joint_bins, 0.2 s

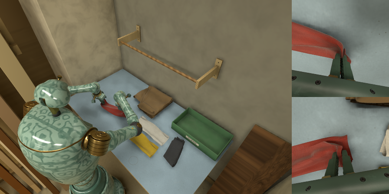R joints 59 14 -60 86 84 -118 -83, 524 -56 56, 18 4 -98, -1 -100 -4, 11. L joints 67 35 -72 95 91 -102 -93, 523 168 57, 18 -4 -98, 0 100 -4, 4. Torso joints 349. Base. Camera -227 -674 1158, 62 34 -70, 46 -89 -2

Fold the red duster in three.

137 132 134 133 143 109 134 14 143 120 126 127 142 112 145 13 129 128 128 128
